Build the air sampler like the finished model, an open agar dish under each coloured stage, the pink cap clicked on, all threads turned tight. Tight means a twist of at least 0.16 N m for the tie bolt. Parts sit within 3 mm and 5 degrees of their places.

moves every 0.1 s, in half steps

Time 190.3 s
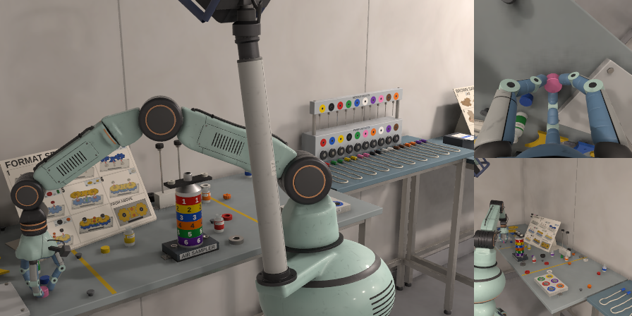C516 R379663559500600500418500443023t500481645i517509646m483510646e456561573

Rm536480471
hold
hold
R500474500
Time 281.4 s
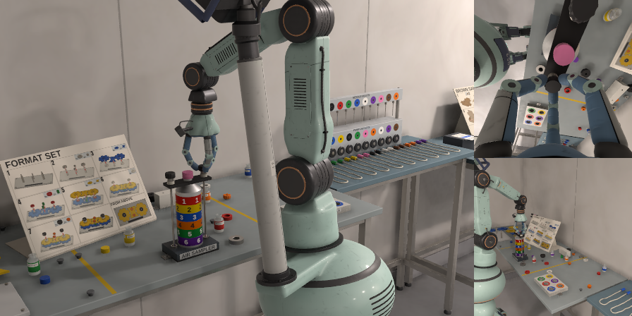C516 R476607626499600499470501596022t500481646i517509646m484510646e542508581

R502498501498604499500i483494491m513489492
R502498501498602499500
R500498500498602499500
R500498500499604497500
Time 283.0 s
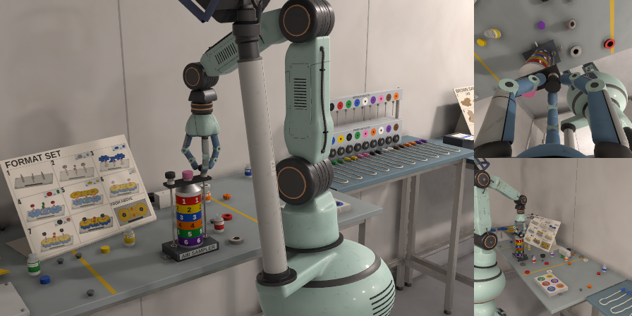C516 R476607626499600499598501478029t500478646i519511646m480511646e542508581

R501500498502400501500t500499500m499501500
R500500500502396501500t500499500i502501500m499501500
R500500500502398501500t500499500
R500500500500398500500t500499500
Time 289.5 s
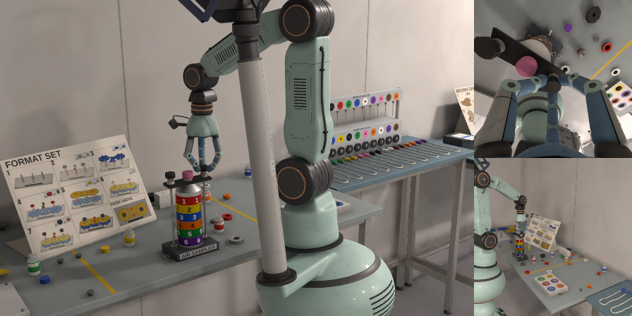C516 R477607626499600500580501560021t500482645i516509645m484509645e542508581

R500498500498530499500t500520490i476487485m525486484
R502498501500530500500
R502498501500532500500t500522487i473485481m528484480
R500498500500532500500t500526485i469484478m530482477
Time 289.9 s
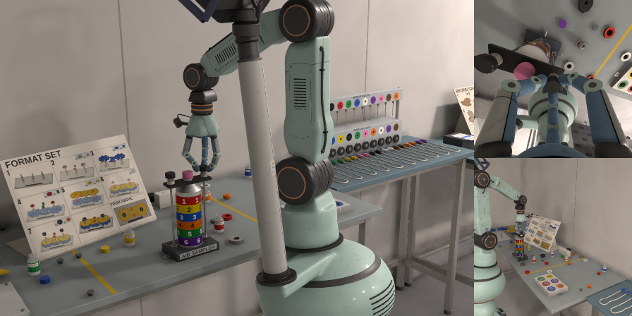C516 R477607625499600499592501540021t500481646i517508645m485509645e541508581

R499498502500532500500t500528482i466483473m532480473
R499498502500532500500m532479473
R501498503500532500500i465485473
R501498503500526500500m531477474
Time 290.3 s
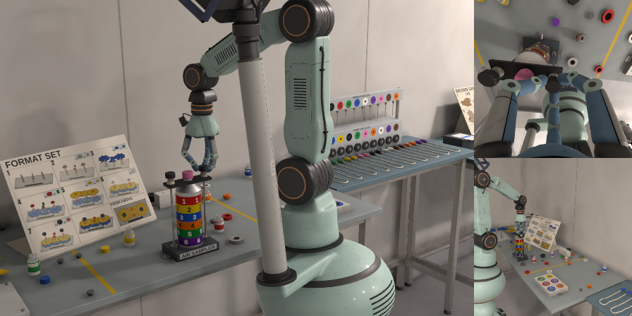C516 R476607626499600499599501517021t500482645i517506645m486511645e541508581

R502498501500518500500
R502498501500514500500t500527483i464488474m530475473
R502498501500512500500
R502498501500510500500
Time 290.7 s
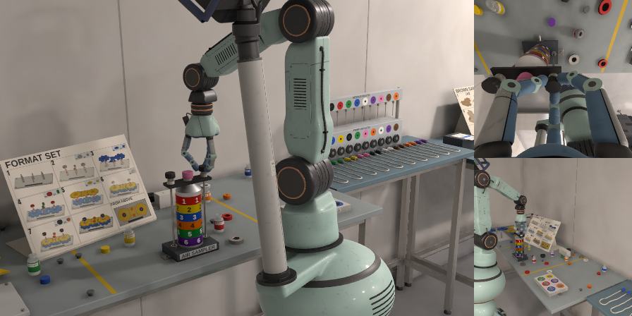C516 R476607626499600499600501505020t500482645i518505645m486512645e541508581

R502498501500510500500i463489474m529474473
R502498501500510500500
R502498501500510500500i463490474m528473473
R502498501500512500500
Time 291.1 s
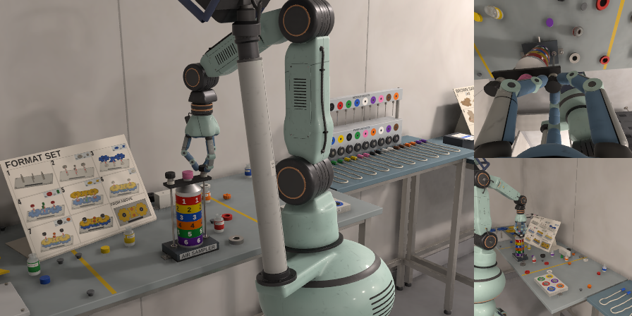C516 R476607626499600499600501498020t500482645i518505645m486512645e541508581

R502498501500512500500i462491474m528472473
R502498501500510500500
R502498501500510500500
R502498501500512500500
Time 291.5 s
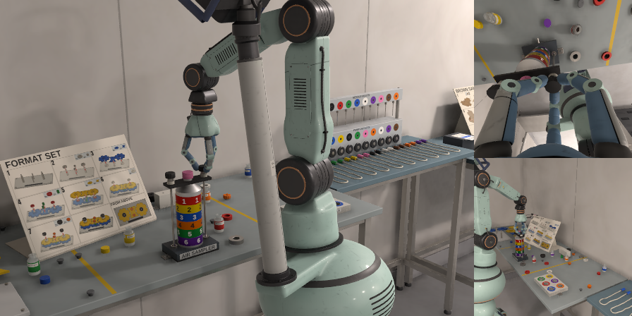C516 R476607626499600499600501490020t500482645i517506645m486511645e542508581

R500500500500498500500t501527483i462492473m528471472
hold
hold
hold
Rt501527483i465488474m528471472
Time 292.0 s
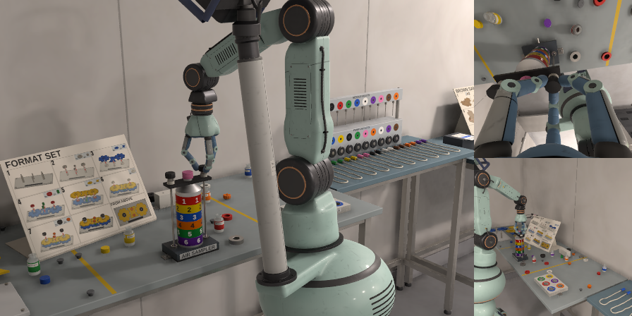C516 R476607626499600499600501492020t500482645i515510645m485510645e541508581

R500500500500498500500
R500500500500476500500
R500500500500458500500t501521488i474488482m526482481
R501500498500470500500t500507497i490496496m510494496
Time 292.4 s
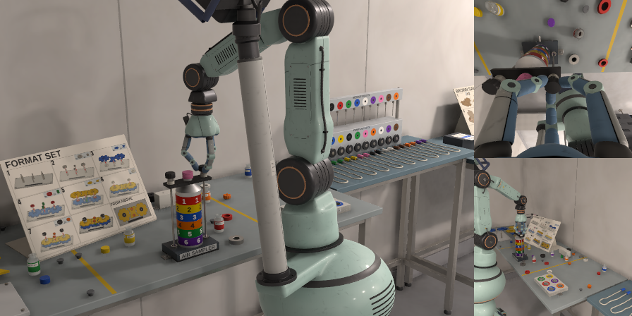C516 R476608626499600499600501509020t500482645i513511644m482505645e541508581

Rt500499500i503498501m501503500
R502500496500498500500t500497500i505499501m500504500
Rt500497500i505500500m499504500
Rm499503500
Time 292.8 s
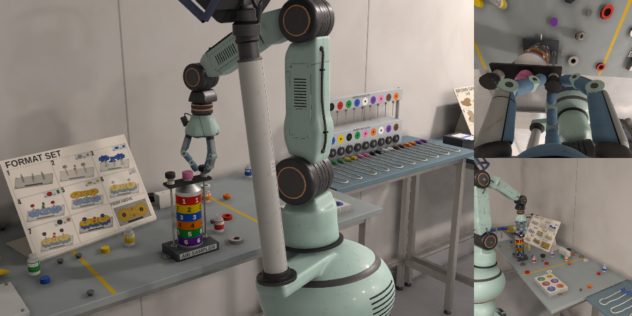C516 R477607625499600499599501514027t500479645i517512646m481509646e541508581

hold
Rm499502500
Rt500498500i502500500m498502500
Rt500497501i503501501m498502500
Rt500497501
Ri502501501m499501501
hold
Rt500499500
Rm500501500
hold
R499502502
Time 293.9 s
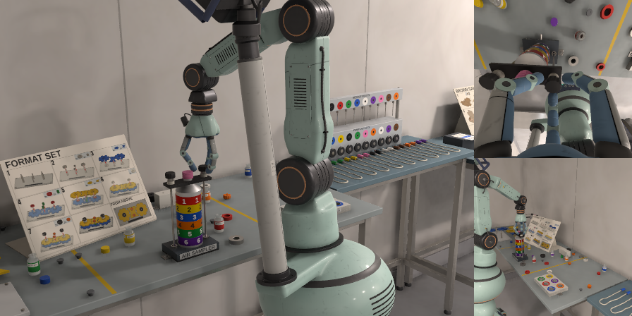C516 R477607625499600499599501514036t500474646i522513646m478513647e541508581

hold
hold
hold
R501480498
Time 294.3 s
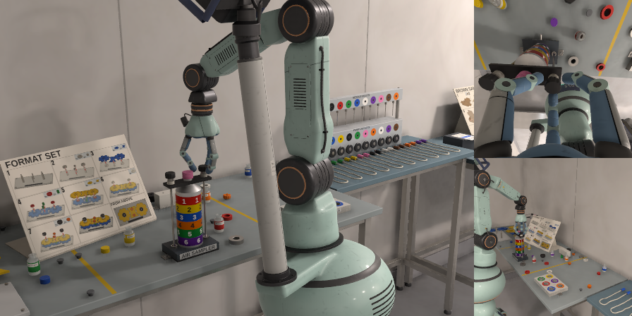C516 R476607626499600499599501514036t500474646i522513646m478513647e541508581

R500458500t500494500i506503500m495503500
R504436502t500483500i516508500m485508500
R508424508
R517430520
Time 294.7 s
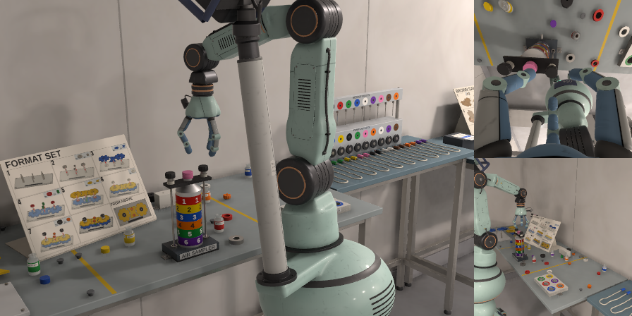C516 R478593627499600499599501514065t500459646i535520646m465520647e545508578

R529444534500500500500
R541452550i501501500
R552458561
R554464562
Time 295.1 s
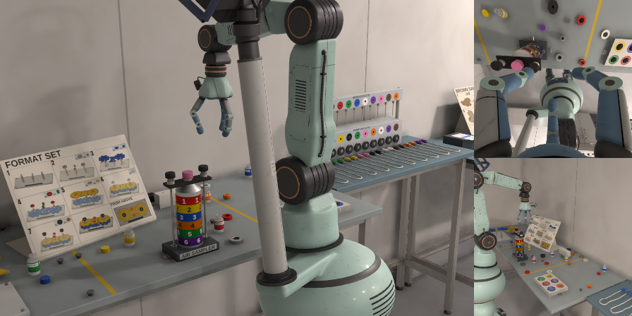C516 R487583638498600499599502514070t500457646i537521646m463521647e544508573

R548468555
R536476544
R522484529
R512492514
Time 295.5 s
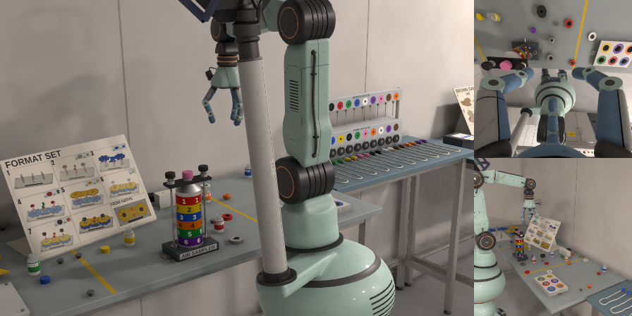C516 R494578646498600499599502514070t500457646i537521646m463521647e540508573

R505498504
hold
hold
hold
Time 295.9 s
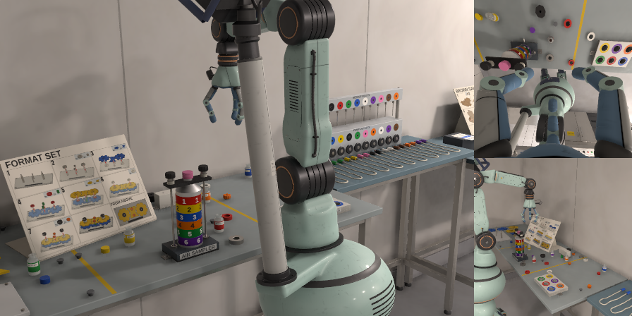C516 R495578646499600499599501514070t500457646i537521646m463521647e540508573

hold
hold
hold
hold
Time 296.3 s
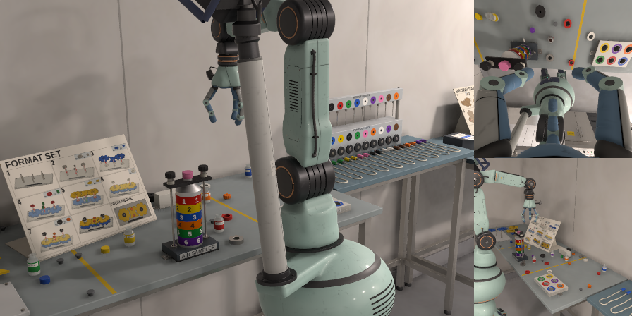C516 R495578646499600499599501514070t500457646i537521646m463521647e540508573

done
